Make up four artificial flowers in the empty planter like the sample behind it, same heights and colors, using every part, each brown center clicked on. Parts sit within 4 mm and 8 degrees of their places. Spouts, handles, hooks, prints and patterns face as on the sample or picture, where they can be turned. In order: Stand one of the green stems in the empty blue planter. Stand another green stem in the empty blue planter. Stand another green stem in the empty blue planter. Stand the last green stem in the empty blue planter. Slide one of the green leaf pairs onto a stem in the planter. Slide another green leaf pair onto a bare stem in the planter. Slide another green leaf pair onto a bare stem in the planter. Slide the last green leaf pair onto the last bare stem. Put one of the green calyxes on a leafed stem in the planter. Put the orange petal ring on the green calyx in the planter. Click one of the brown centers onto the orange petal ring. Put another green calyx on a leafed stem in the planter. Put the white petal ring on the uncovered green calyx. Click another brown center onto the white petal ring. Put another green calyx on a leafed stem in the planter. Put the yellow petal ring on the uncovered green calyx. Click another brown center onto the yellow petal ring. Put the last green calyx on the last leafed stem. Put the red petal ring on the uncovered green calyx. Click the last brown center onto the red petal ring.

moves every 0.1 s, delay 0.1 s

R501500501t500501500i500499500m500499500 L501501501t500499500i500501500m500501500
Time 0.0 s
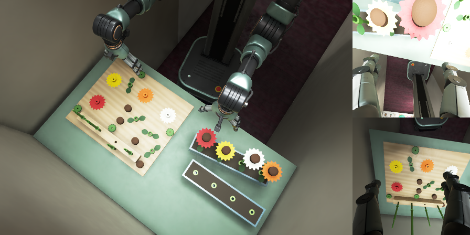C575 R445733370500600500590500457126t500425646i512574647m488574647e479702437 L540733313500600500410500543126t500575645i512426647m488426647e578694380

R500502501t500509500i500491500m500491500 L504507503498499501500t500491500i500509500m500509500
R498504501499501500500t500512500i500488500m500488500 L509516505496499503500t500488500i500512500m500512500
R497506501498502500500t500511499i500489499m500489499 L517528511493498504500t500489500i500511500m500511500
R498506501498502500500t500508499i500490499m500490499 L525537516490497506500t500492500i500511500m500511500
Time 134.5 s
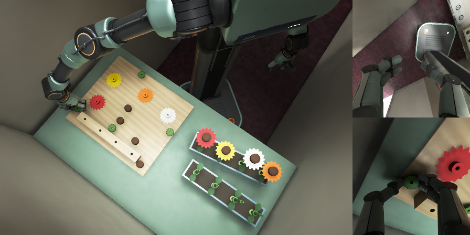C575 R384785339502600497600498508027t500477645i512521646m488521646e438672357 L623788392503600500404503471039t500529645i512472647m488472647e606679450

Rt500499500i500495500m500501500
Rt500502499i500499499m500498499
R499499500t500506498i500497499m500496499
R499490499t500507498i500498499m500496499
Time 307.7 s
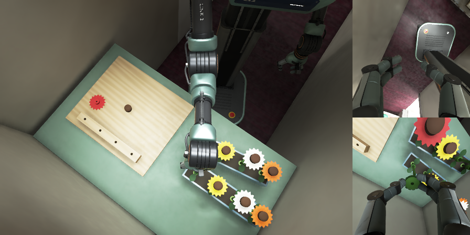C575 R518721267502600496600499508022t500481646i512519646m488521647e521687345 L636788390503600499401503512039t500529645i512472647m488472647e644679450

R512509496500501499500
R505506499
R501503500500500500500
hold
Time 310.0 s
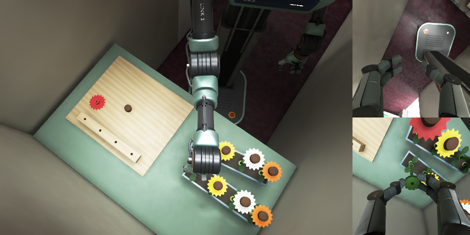C575 R519726265502600496600498507022t500481646i512519646m488521647e521686344 L636788390503600499401503512039t500529645i512472647m488472647e644679450

R501510500
R500515501
R499519501
R499518501
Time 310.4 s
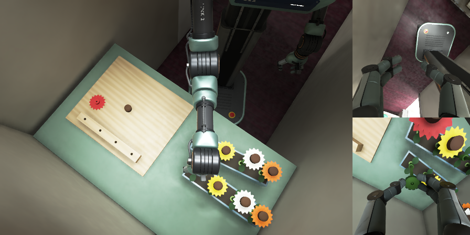C575 R519731265502600496600498507022t500481646i512519646m488521647e521687345 L636788390503600499401503512039t500529645i512472647m488472647e644679450

R500512500
hold
hold
hold
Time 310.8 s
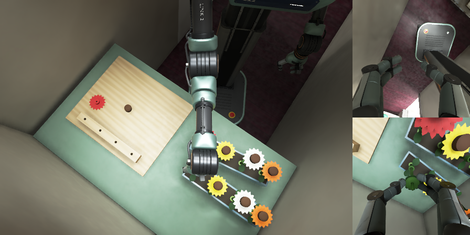C575 R519735265502600497600498507022t500481646i512519646m488521647e521687346 L636788390503600499401503512039t500529645i512472647m488472647e644679450

R499501501
Rt500505498i500499500m500494498
Rt500502499m500498499
R500502500t500499500i500501500m500501500
Rt500498500i500502500m500502500
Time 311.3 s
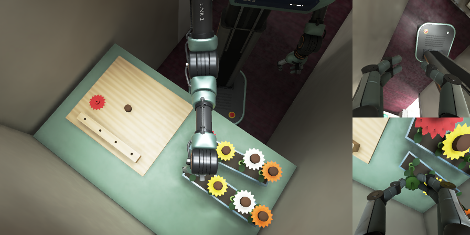C575 R519735265502600496600498507023t500480646i512519646m488522647e521687346 L636788390503600499401503512039t500529645i512472647m488472647e644679450

Rt500497500i500504500m500503500
R500501501t500496500i500505500m500504500
R500499501t500492500i500506500m500505500
R500489501t500494500i500505500m500503500
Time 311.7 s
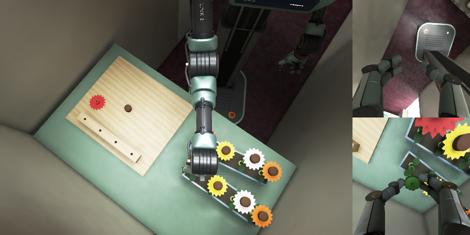C575 R519736265502600496600498507029t500477646i512522646m488525647e520687346 L636788390503600499401503512039t500529645i512472647m488472647e644679450

R499477501m500501500
R495469502
R488469505
R474480511
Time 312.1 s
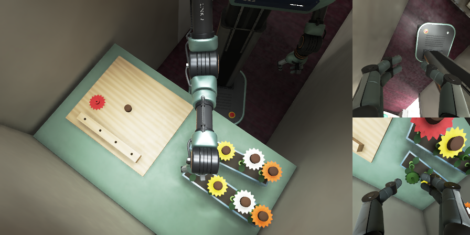C575 R518728265502600496600498508039t500471646i512527646m488528647e520686345 L636788390503600499401503512039t500529645i512472647m488472647e644679450

R462495516
R455510522
R454518525
R453523528
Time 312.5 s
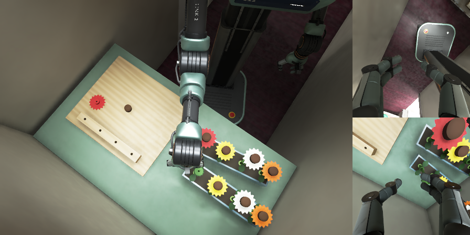C575 R504723271502600496600498507039t500471646i512527646m488528647e511690348 L636788390503600499401503512039t500529645i512472647m488472647e644679450

R455523528500500501500
R457524529
R456525530
R457525530
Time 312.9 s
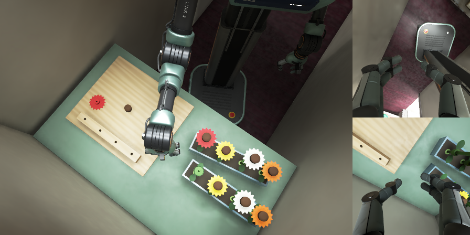C575 R485733283501600496600499507039t500471646i512527646m488528647e497697360 L636788390503600499401503512039t500529645i512472647m488472647e644679450

R458525531
R459525532
R459525533
R460524533501500500500
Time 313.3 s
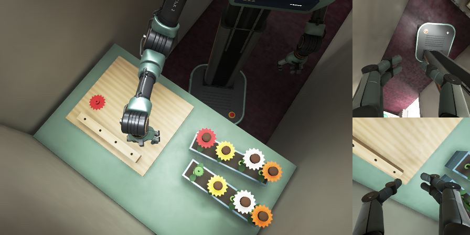C575 R467743295501600496600499507039t500471646i512527646m488528647e482699374 L636788390503600499401503512039t500529645i512472647m488472647e644679450

R460524533
R460524533
R460524533
R459524535
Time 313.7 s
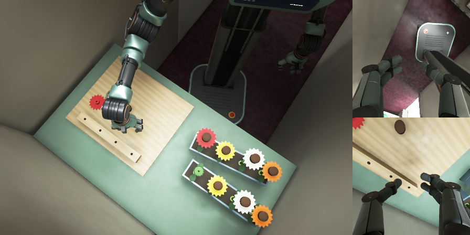C575 R450753309502600497600499507039t500471646i512527646m488528647e469696387 L636788390503600499401503512039t500529645i512472647m488472647e644679450

R460523535501500501500
R460523535
R461523534
R460523535501500500500
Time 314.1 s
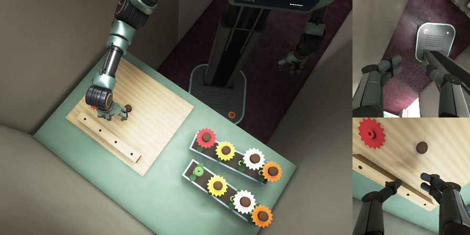C575 R433763324501600498600499508039t500471646i512527646m488528647e460690397 L636788390503600499401503512039t500529645i512472647m488472647e644679450

R460523536
R460523534
R462522533501500500500
R471516525
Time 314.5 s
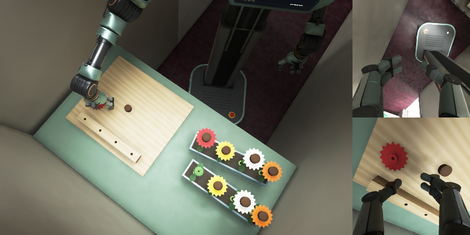C575 R415772338502600499600499508039t500471646i512527646m488528647e455686401 L636788390503600499401503512039t500529645i512472647m488472647e644679450

R481512517
R489508510
R494504505
R498502502
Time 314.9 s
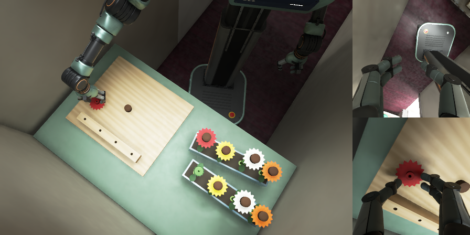C575 R406778347502600500600498508039t500471646i512527646m488528647e454685398 L636788390503600499401503512039t500529645i512472647m488472647e644679450

hold
hold
hold
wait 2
R502501499
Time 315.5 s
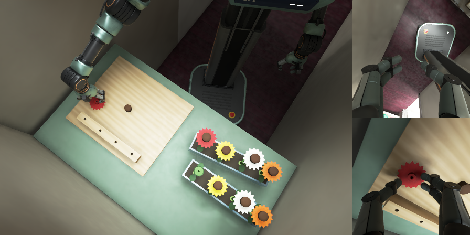C575 R405778347501600500600499508039t500471646i512527646m488528647e454685398 L636788390503600499401503512039t500529645i512472647m488472647e644679450

hold
hold
hold
R500509500t500506499i500495500m500494499
